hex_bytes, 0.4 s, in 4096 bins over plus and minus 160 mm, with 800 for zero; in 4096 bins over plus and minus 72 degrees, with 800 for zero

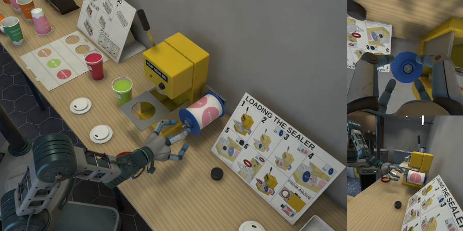R 29 982 673, 67 28 68, -46 -57 68, 79, tips 0 -49 157, 49 0 157, 0 49 157, -49 0 158. Base. Camera 1150, 1 79 62, 100 -1 0

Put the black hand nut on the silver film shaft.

7B96FA79B8999746F780B800800800800800800800800800800800800800800800
